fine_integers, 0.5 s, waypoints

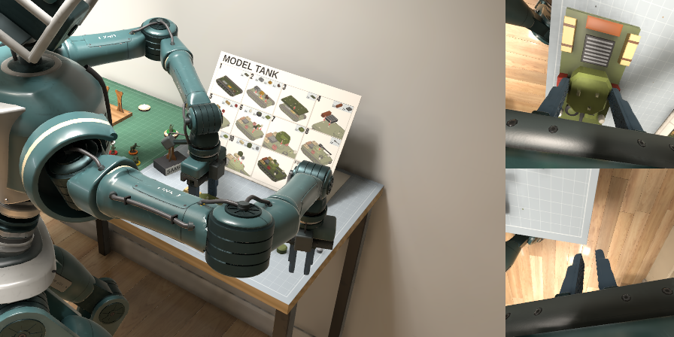R 423 -345 97, 0 -1 -100, 79 -62 1, 19. L 347 -60 90, 1 -1 -100, 87 50 1, 59. Base. Camera -118 -1010 888, 44 71 -56, 87 -48 7
42340,-34508,9714,28158,13680,-20,1856,34678,-5980,9022,15683,27040,35,5937,0,0,0

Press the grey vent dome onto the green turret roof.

50503,-28299,6806,28141,13684,10,2556,33915,-3869,11780,15688,27044,26,7437,-7,4,1
